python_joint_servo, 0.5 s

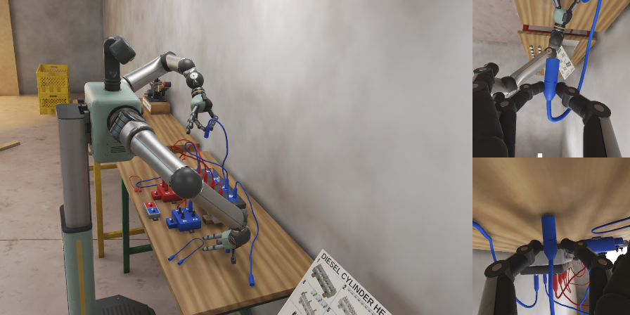R joints 59 72 -102 84 -27 38 -59, 459 -353 45, 16 72 -68, -97 22 1, 26, tips 0 -23 145, 23 103 129, 0 21 146, -23 99 132. L joints 115 21 -85 115 -42 14 24, 396 -191 513, 0 -75 -66, 100 1 0, 11, tips 0 14 144, 23 -77 145, 0 -15 146, -23 -77 145. Torso joints 884. Base. Camera -190 -1623 1026, 42 82 -38, 90 -42 9
right.servo_j([1.034, 1.262, -1.772, 1.472, -0.463, 0.656, -1.035])
right.gripper.move(0.026)
right.move_thumb(0.000, -0.023, 0.145)
right.move_index(0.023, 0.103, 0.129)
right.move_middle(0.000, 0.021, 0.146)
right.move_ring(-0.023, 0.099, 0.132)
left.servo_j([2.010, 0.366, -1.481, 2.005, -0.734, 0.249, 0.418])
left.gripper.move(0.011)
left.move_thumb(0.000, 0.014, 0.144)
left.move_index(0.023, -0.077, 0.145)
left.move_middle(0.000, -0.015, 0.146)
left.move_ring(-0.023, -0.077, 0.145)
torso.move(0.884)
base.move(0.000, 0.000, 0.000)

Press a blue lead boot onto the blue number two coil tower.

right.servo_j([1.032, 1.264, -1.773, 1.472, -0.462, 0.657, -1.036])
right.gripper.move(0.000)
right.move_thumb(0.000, -0.014, 0.145)
right.move_middle(0.000, 0.012, 0.146)
right.move_ring(-0.023, 0.102, 0.129)
left.servo_j([2.010, 0.366, -1.481, 2.006, -0.733, 0.248, 0.417])
left.gripper.move(0.000)
left.move_thumb(0.000, -0.005, 0.136)
left.move_index(0.023, -0.078, 0.145)
left.move_middle(0.000, 0.015, 0.129)
left.move_ring(-0.023, -0.077, 0.146)
